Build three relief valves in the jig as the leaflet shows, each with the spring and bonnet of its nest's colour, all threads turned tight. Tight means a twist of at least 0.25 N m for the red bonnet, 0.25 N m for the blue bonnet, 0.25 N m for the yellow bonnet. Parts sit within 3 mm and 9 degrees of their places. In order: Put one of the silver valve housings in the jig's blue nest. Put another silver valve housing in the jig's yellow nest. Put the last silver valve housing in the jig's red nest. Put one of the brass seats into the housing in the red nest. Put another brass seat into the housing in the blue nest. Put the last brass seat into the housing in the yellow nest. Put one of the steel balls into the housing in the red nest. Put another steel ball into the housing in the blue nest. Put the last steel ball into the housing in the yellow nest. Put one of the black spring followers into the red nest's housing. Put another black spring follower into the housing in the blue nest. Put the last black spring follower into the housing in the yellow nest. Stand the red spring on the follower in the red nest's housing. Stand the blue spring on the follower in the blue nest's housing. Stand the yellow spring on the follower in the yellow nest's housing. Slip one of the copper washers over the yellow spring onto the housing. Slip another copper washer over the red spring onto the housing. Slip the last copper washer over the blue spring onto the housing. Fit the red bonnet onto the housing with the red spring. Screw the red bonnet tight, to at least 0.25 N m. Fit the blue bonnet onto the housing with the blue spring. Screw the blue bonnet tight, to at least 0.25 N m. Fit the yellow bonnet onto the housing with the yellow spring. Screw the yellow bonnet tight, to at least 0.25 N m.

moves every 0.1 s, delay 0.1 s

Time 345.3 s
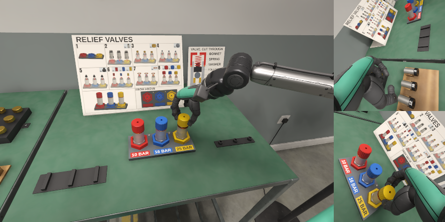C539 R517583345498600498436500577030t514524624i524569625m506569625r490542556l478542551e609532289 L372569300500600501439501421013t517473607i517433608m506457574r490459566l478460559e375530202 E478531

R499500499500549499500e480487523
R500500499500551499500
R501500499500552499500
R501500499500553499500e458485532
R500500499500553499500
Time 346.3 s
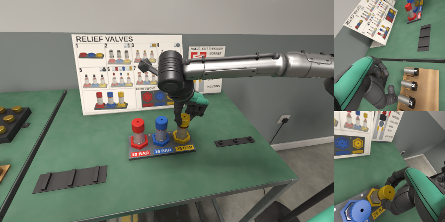C539 R517583344498600500570502571030t515524624i524569625m506568625r490542556l478542551e582522309 L372569300500600501439501421013t517473607i517433608m506457574r490459566l478460559e375529202 E478531

Rt503514497i499493498m500493498
Rt500503500i500498500m500498500
R500498499t500499500i500501500m500501500
R500498499500496500500t500499500i500501500m500501500
R500499500500478500500t500499500i500502500m500502500
R500500500500459500500t500498500i500502500m500502500
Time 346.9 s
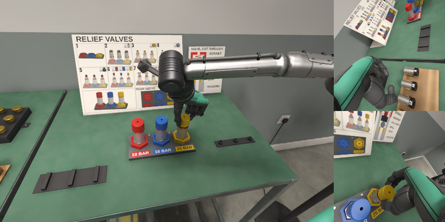C539 R517582344498600500565501576034t515521624i524571625m506570625r490542556l478542551e583522309 L372569300500600501439501421013t517473607i517433608m506457574r490459566l478460559e375529202 E478531

R501500499500450500500t500497500i499503500m500503500e543509474
R501499499500447501500
R500499499500447501500
R499500500501448501500
R499500500501449501500
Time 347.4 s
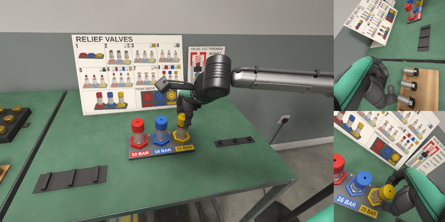C539 R517582344499600498477502597040t515519624i523574626m506574626r490542556l478542551e602528296 L372569300500600501439501421013t517473607i517433608m506457574r490459566l478460559e375529202 E478531

R499500501500451501500
R499500501500453501500
R500499501500455501500e501498501
R500499501500456501500r500500503l500498504
R499499501499454501500m500501500r500499504l500499503
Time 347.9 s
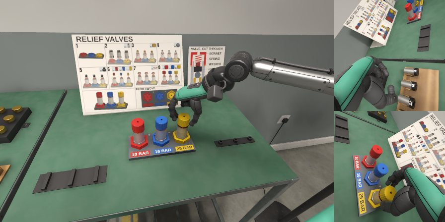C539 R516582344500600499410500543040t515519624i523574625m506574626r490542556l478542551e609531289 L372569300500600501439501421013t517473607i517433608m506457574r490459566l478460559e375529202 E478531

R499500501499452501500r500498507l501498506
R499500501500450501500l500500503
R500500500500448501500r500500504l500500503e469495528
R501499501500447501500r500500502l500500502
R502499501500447501500r500500502
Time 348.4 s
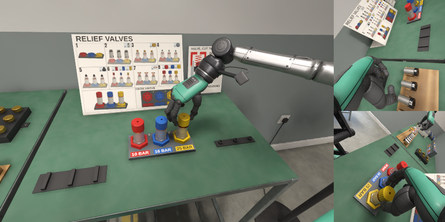C539 R516582344500600499411499454041t515518624i523574625m506575626r490541564l478540557e597529301 L372569300500600501439501421013t517473607i517433608m506457574r490459566l478460559e375529202 E478531

R501500500500447500500e458498525
R501500501500447500500r500500501l501500501
R501500501501448500500e460496517
R500500500501454499500l500499501
R500499499501474499500l500499501
